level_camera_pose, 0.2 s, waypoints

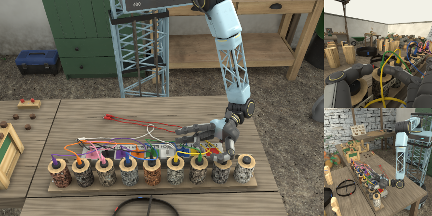R 145 802 607, -60 8 -80, -80 0 60, 24, tips 0 -24 158, 30 124 157, 0 23 161, -30 130 152. Camera 1751, -1 69 73, 100 1 0
R536700402440508420420500560024t500500500i500500500m500500500r500500500

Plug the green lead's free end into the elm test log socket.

R548698407440508420420500560023m500499500r500499501
